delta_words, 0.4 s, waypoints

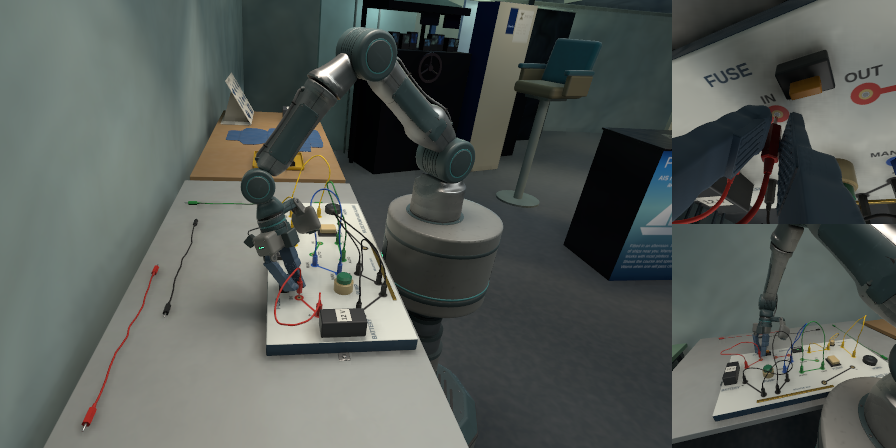R -52 566 826, 39 91 -17, 49 -5 87, 12. Base. Camera 629, 3 44 90, 100 -7 0

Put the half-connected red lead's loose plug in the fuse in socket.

R down 5 tipleft 1 close 4 B500501500
